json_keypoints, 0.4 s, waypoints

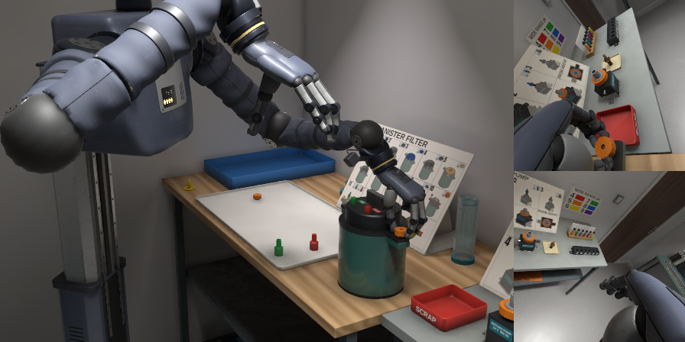R 448 -278 1362, 0 0 -100, 100 0 0, 96, tips 15 -12 123, 21 106 124, 4 106 125, -13 107 122, -28 104 102. L 586 171 1036, 0 1 -100, -94 34 0, 19, tips 14 -28 124, 24 -64 126, 6 -60 124, -10 -41 57, -21 -41 52. Base. Camera 667 -1116 1578, -30 91 -31, 95 31 -1
{"right": {"points": [448.1, -277.8, 1481.5, 390.1, -277.7, 1361.5, 506.1, -277.7, 1361.5], "thumb": [14.9, -12.0, 123.1], "index": [21.1, 105.6, 124.2], "middle": [3.9, 106.3, 125.3], "ring": [-12.5, 106.7, 121.6], "little": [-28.1, 104.4, 102.2]}, "left": {"points": [585.5, 169.8, 1156.2, 567.5, 177.4, 1036.3, 603.8, 164.1, 1036.2], "thumb": [14.0, -28.3, 124.5], "index": [24.2, -63.6, 125.8], "middle": [5.8, -60.4, 124.2], "ring": [-9.6, -40.8, 57.5], "little": [-21.4, -40.5, 52.3]}, "base": [0.0, 0.0, 0.000]}

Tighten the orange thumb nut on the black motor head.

{"right": {"points": [447.0, -277.8, 1481.8, 389.1, -277.8, 1361.8, 505.1, -277.8, 1361.8]}, "left": {"points": [586.1, 169.5, 1155.4, 580.5, 181.2, 1035.4, 590.7, 158.9, 1035.3], "thumb": [17.1, -46.4, 119.4], "index": [22.2, -51.9, 122.1], "middle": [5.7, -55.5, 122.1], "ring": [-9.7, -41.0, 57.3], "little": [-20.9, -40.2, 52.6]}, "base": [-0.1, 0.0, 0.000]}
